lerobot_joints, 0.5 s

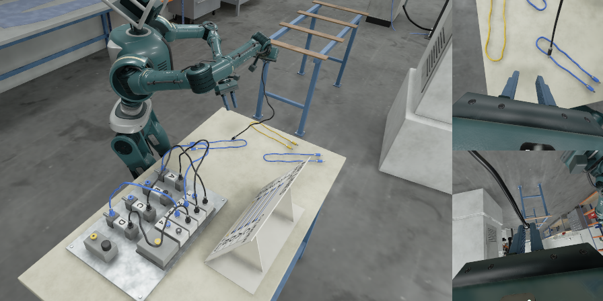R joints 111 27 -96 78 126 -52 156, 570 12 384, 25 70 -67, -94 34 0, 11. L joints 80 40 -96 119 58 -54 36, 438 37 113, 34 -43 -83, -78 -63 1, 35. Torso joints 451. Base. Camera 388 -1341 1038, 2 75 -66, 100 3 6
{"right_j1.pos": 111.2, "right_j2.pos": 27.2, "right_j3.pos": -95.9, "right_j4.pos": 78.1, "right_j5.pos": 125.5, "right_j6.pos": -52.4, "right_j7.pos": 155.6, "right_grip.pos": 10, "left_j1.pos": 79.6, "left_j2.pos": 40.4, "left_j3.pos": -96.1, "left_j4.pos": 118.8, "left_j5.pos": 58.1, "left_j6.pos": -54.1, "left_j7.pos": 35.9, "left_grip.pos": 32, "t1.pos": 451.0, "forward.pos": 0.0, "left.pos": 0.0, "turn_left.pos": 0.0}

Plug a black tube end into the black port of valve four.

{"right_j1.pos": 111.2, "right_j2.pos": 27.2, "right_j3.pos": -95.9, "right_j4.pos": 78.0, "right_j5.pos": 125.6, "right_j6.pos": -52.5, "right_j7.pos": 155.6, "right_grip.pos": 0, "left_j1.pos": 82.0, "left_j2.pos": 9.9, "left_j3.pos": -98.3, "left_j4.pos": 89.9, "left_j5.pos": 76.6, "left_j6.pos": -71.1, "left_j7.pos": 31.5, "left_grip.pos": 32, "t1.pos": 450.3, "forward.pos": -0.1, "left.pos": -0.2, "turn_left.pos": 0.0}
